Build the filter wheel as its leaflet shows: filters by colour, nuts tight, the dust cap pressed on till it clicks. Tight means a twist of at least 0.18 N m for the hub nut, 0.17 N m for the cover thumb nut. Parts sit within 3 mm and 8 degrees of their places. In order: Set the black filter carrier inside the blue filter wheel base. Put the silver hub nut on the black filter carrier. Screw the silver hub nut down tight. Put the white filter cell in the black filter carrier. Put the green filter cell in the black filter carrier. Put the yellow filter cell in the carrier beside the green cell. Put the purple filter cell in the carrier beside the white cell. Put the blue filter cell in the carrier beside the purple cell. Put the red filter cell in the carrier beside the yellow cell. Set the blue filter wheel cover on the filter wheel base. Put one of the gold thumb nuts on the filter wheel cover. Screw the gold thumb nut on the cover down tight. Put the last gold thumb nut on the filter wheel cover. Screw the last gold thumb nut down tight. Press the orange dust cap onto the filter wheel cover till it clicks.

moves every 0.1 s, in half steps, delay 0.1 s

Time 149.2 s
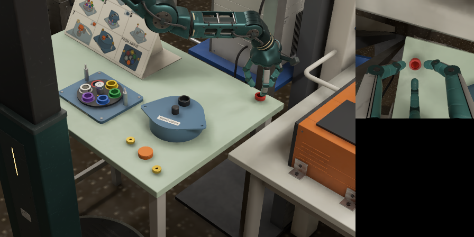C538 R565762631500600500413500450047t500469652i528516653m473516652e487689611

hold
hold
R499514502
R498526503
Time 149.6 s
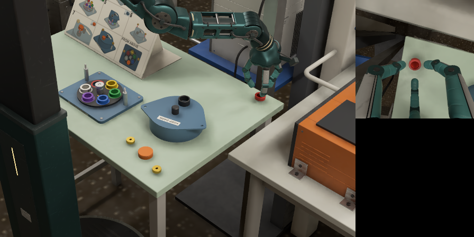C538 R565763631500600500413500450047t500469652i528516653m473516652e487689612

R498532503
R502530501t500503500i497499500m502499500
R502522501500502500500t500503499i496498499m504498499
R500512500t500508497i490494496m510494496
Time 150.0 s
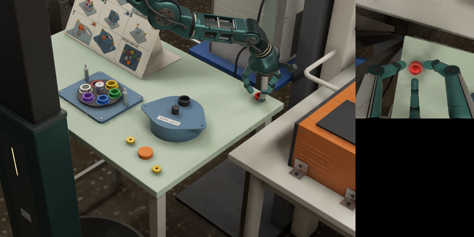C538 R565769631500600500413500450043t500471652i526515652m474515652e490686612

R500504500t500501500i498499500m502499500
Rt500505499i494497498m506497498
hold
Rt500506498i493496497m507496497
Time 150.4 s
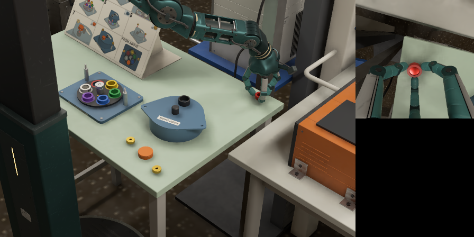C538 R565769631500600500413500451032t500475651i520512651m479512651e490686612

Rt500512495i485491493m515492493
Rt500520491i476486486m524486486
Ri476486486
hold
hold
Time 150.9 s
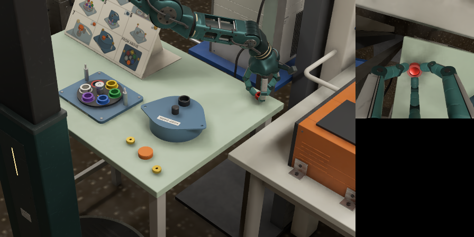C538 R565769631500600500413500451028t500477651i519511650m481511650e490686612

R500482500501498498500t500519491
R497466501501498494500
R491456504505498484500
R483456506508496475500
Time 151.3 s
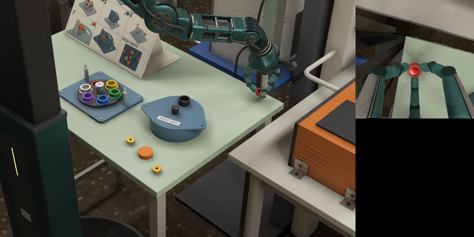C538 R565764632505600501414505450028t500477651i519511650m481511650e483692611

R473464510509494468500
R468474511509494466500
R466484515510494464500
R465488516512494465500
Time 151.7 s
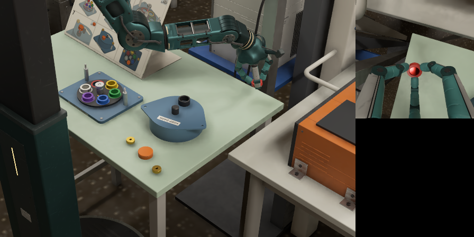C538 R559757634529595509420529448028t500477651i519511650m481511650e464704608

R462490517512492465500
R459488518512492465500
R450484521509492466500
R442478526509490468500
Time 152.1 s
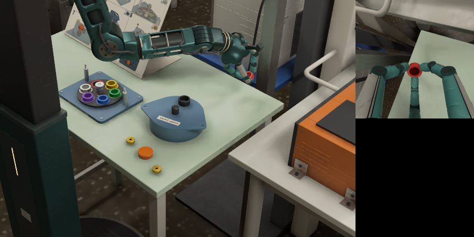C538 R551754638551584518433551446028t500477651i519511650m481511650e446709605

R430472531508486475500
R419466538503484483500
R412462543499482495500
R412462543496482507500
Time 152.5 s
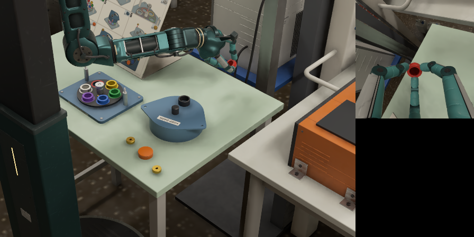C538 R535747646559577526446561441028t500477651i519511650m481511650e429711601

R418464540495484513500
R427468536495486513500
R446478528497488510500
R465486519499492506500
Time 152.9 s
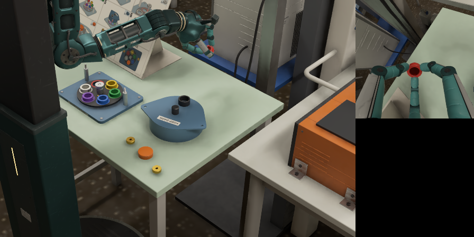C538 R520741653550582528448554434028t500477651i519511650m481511650e422710598

R483492509
hold
hold
hold
hold
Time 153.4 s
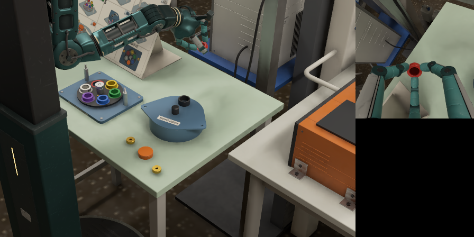C538 R518740654548583529449554433028t500477651i519511650m481511650e422710598

hold
B494500497
B484500491
B472500484
B462501476
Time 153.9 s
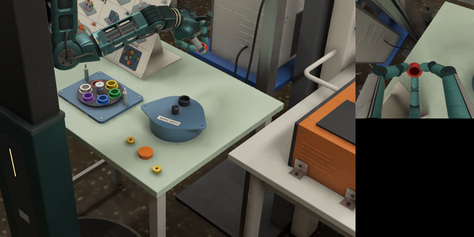C538 R516740651548583528448553433028t500477651i519511650m481511650e418710593

B452501471
B444502468
B437502465
B433503463
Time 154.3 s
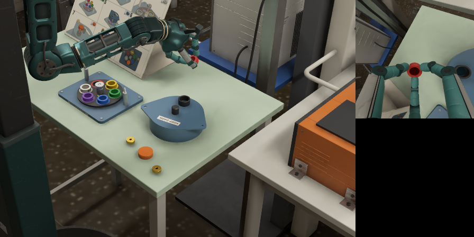C538 R507740627551583524443553438028t500477651i519511650m481511650e403710577

B431503462
B431503463
B433503465
B437502467
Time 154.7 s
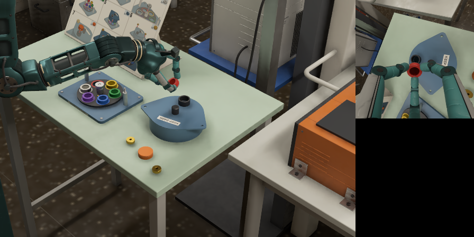C538 R493740599553583519437554444028t500477651i519511650m481511650e388710562

B443502470
B450502474
B459501478
Rt500519490m523488487 B470501485
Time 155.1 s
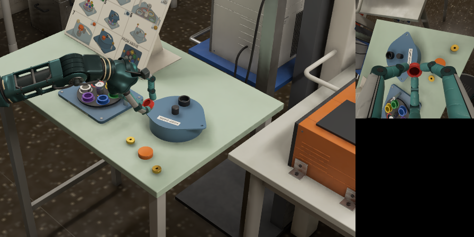C538 R475739572555582514432554451028t500477651i519511650m481511650e365710545

B482501491
B492501497
hold
hold
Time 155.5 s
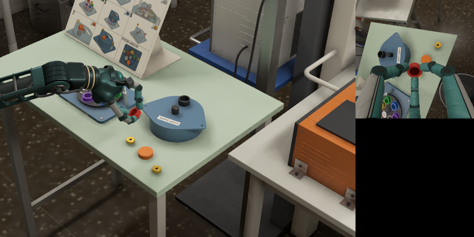C538 R470739566555582513431554452028t500477650i519511650m481511650e361710542

hold
R498498500
Rm523488487
Rm523488487
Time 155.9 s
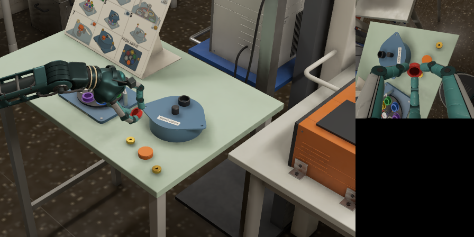C538 R470740567555583513430554452028t500477650i519511650m481511650e361710542

Rm523488487
Ri476487486m523488487
Ri476487486m523488487
Ri476487486m523488487 B500500500
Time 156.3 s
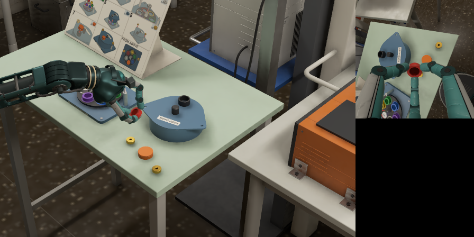C538 R470740567555583513430554452028t500477650i519511650m481511650e361710542

R494500509500496498500i476487486m523488487
R486502528501492496500i476487486m523488487
R476508552503484495500i476487486m523488487
R464512576504478493500i476487486m523489487
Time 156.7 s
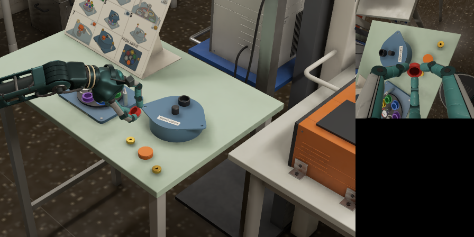C538 R468740571556582515433555450028t500477650i519511650m481511650e359710542

R457512591505472489500i476487486m523489487
R454510596505470487500i476487486m523489487
R453510598503470486500i476487486m523489487
R455510599503472488500i476487486m523489487
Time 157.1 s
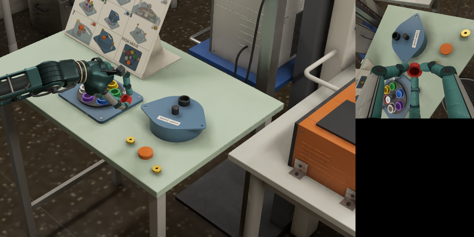C538 R460742590558576528449561440028t500477650i519511650m481511650e356709537

R455512599499472496500i476487486m523489487
R457514601493472503500i476487486m523489487
R458512597488472510500i476487486m523489487
R461512592484474517500i476487486m523489487
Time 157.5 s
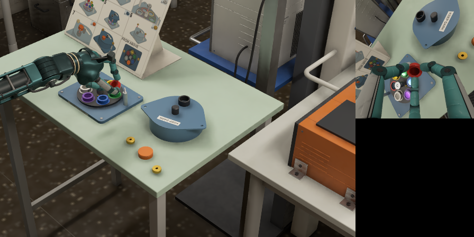C538 R450745610553576537463560429028t500477650i519511650m481511650e362710537

R468508579481478522500i476487486m523489487
R472504570476480523500i476487486m523489487
R476502560474482525500i476487486m523489487
R479498557474484525500i476487486m523489487
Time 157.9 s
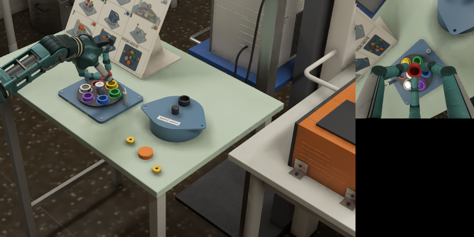C538 R443747626535588531468542415028t500477650i519511650m481511650e374711547

R480498551474486525500i476487486m523489487
R481498549474486525500i476487486m523489487
R484504546474486525500i476487486m523489487
R485512540474488525500i476487486m523489487
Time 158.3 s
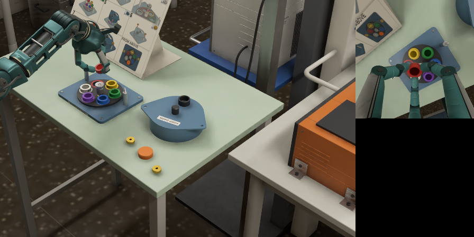C538 R438747637516597516472520406028t500477650i519511650m481511650e385708562

R489522530479490522500i476487486m524489487
R493530521483490519500i476487486m524489487
R496530509489494512500i476487486m524489487
R500522502495498505500i476487486m524489487
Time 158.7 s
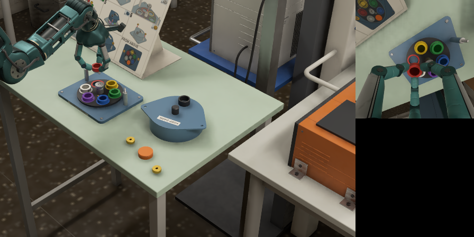C538 R436753642501600501477501403028t500477650i519511650m481511650e392703572

R500512500i476487486m524489487
R500504500i476487486m524489487
Ri476487486m524489487
Ri476487486m524489487
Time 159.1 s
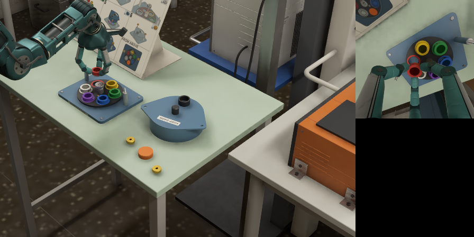C538 R436755642500600500477500403028t500477650i519511650m481511650e392703572

Ri476487486m524489487
Ri476487486m524489487
Ri476487486m524489487
R500510500i476487486m524489487
R499528504i476487486m524490487
R499540506i476487486m524490487
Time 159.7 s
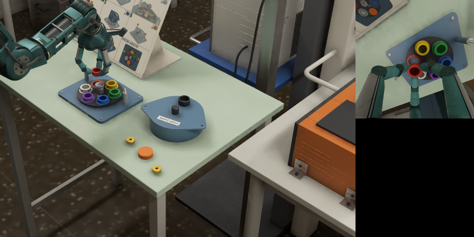C538 R436757642500600500477500403028t500477650i519511650m481511650e392703572

R499542504i476488486m524490487
R500536500i476488486m524490487
R500526500t500518491i477488487m523490488
R500514500t500509496i488494495m512495495
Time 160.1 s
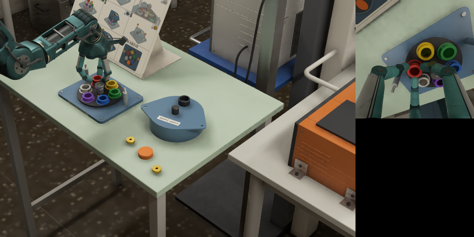C538 R436765643500600500477500403028t500477650i519511650m481511650e392703573

R500504500t500499500i499500500m501500500
Ri501500500m499500500
R500500500500498500500t500499500i501501500m499501500
Rt500499500
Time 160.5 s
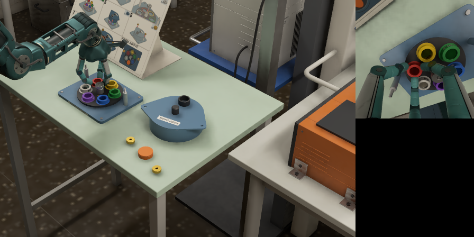C538 R436766643500600500477500403032t500475651i521512651m479512651e392703573

hold
Ri500500499
Rm500500499
hold
hold
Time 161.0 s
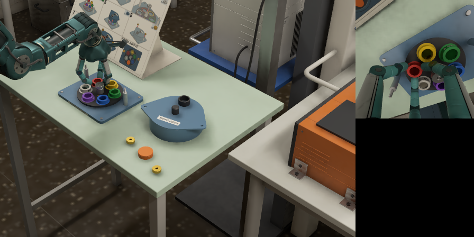C538 R436766643500600500478500402034t500474651i522512650m479512650e392703573

hold
hold
hold
R500500500500502500500
hold
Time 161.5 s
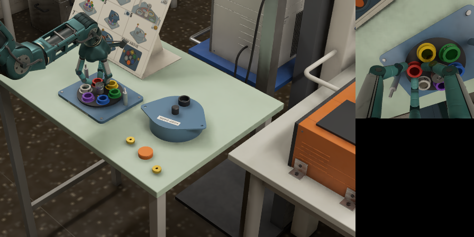C538 R436766643500600500478500403034t500474651i522512650m479512650e392703573

hold
hold
R500500500500498500500
Rt500501499
hold
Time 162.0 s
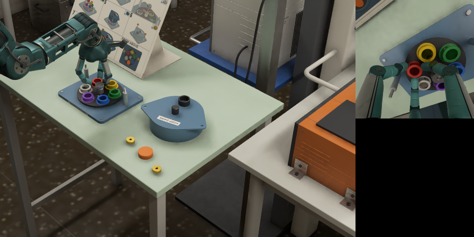C538 R435766643500600500478500402033t500475650i522512650m479512650e392703573

hold
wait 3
R500486500t500500501
R500474500
R500466500i501500500m499500500
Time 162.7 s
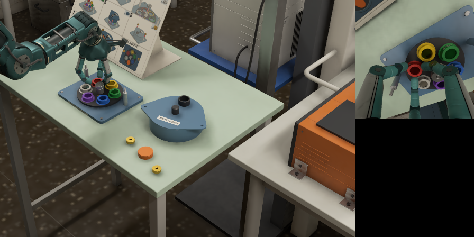C538 R436763643500600500478500402033t500475651i522512650m479512650e392703573

R500468498t500498501i502501502m497501502
R500474500500502500500t500497501i503502502m497502502
R500486500t500496501i503502502m497502502
R500494500
